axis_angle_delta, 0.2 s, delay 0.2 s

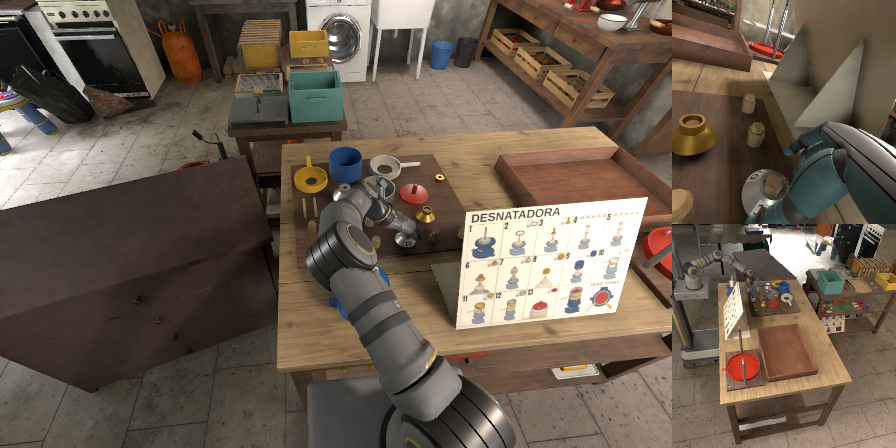R 562 -110 57, 33 -29 -90, -62 -78 2, 50, tips 12 -3 104, 13 82 106, 5 37 62. Base. Head -6 49. Camera 18 151 741, 66 -7 -75, -10 -99 0

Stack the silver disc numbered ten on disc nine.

position: 0.0 0.0 -1.0; rotation: 0.34 -0.82 0.46 0.2; gripper: 5.0; index: 0.0 0.0 0.0; middle: 0.0 0.0 0.0
base: 0.0 0.0 0.0
